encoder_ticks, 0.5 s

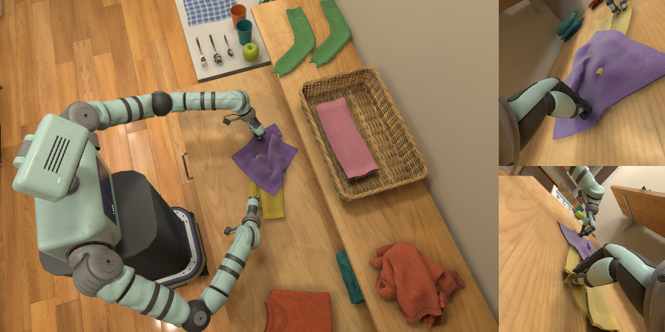R joints 47 46 -54 89 97 -33 -26, 530 -86 823, 16 31 -94, 44 83 34, 0, tips 11 32 106, 19 44 106, 1 44 106. L joints 54 30 -28 54 93 -69 -28, 632 178 812, 3 -6 -100, -57 82 -7, 0, tips 11 -47 101, 18 -37 103, 4 -32 102. Torso joints 248. Base. Camera 450 -456 2130, 8 37 -93, 96 -29 -4
2580,2576,1434,3065,3152,1671,1753,0,11,32,106,19,44,106,1,44,106,2658,2390,1731,2659,3108,1260,1726,0,11,-47,101,18,-37,103,4,-32,102,248,0,0,2048

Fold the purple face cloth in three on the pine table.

2586,2561,1458,3007,3226,1638,1679,0,16,63,91,15,23,97,5,33,101,2712,2347,1735,2549,3108,1273,1672,0,15,-61,93,15,-24,97,4,-29,100,248,-18,11,2048
